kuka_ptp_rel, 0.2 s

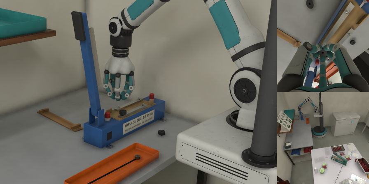R joints 5 30 99 0 52 -167, 608 -44 930, 0 0 -100, -95 31 0, 20, tips 0 -17 146, 16 -5 146, 10 15 146, -11 14 146, -17 -6 146. Torso joints 650. Base. Camera -454 1107 1498, 61 -72 -33, -75 -66 5

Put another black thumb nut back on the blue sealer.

PTP_REL {A1 0.00, A2 0.05, A3 -0.06, A4 0.00, A5 0.02, A6 0.00}
GRIP(4.6)
SET_index({index_x 0.0, index_y -1.2, index_z 0.0})
SET_little({little_x -0.1, little_y 1.3, little_z 0.0})
